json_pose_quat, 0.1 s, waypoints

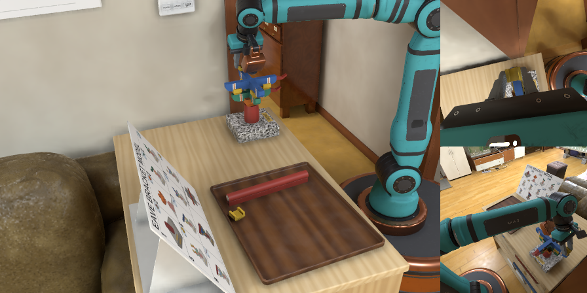R 568 -280 222, -2 -42 -91, -100 5 0, 31. Camera 1067 1052 764, -24 -82 -53, -95 32 -6
{"arm": {"position": [0.568, -0.280, 0.222], "rotation": [0.157, 0.671, -0.709, 0.150], "gripper": 0.031}}

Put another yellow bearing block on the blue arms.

{"arm": {"position": [0.568, -0.280, 0.223], "rotation": [0.154, 0.674, -0.706, 0.150], "gripper": 0.044}}
